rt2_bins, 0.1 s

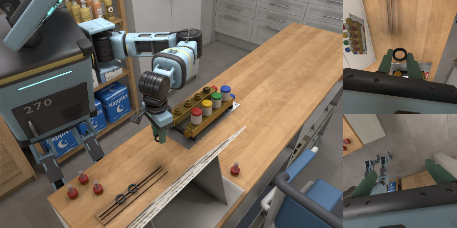R 307 -394 344, 0 0 -100, 0 -100 0, 110. L 445 232 125, 0 0 -100, -100 6 0, 31. Base. Camera 989 -93 763, -62 43 -65, 59 80 -3

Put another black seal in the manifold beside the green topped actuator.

0 128 128 128 128 128 128 0 120 146 131 128 128 128 255 128 128 128
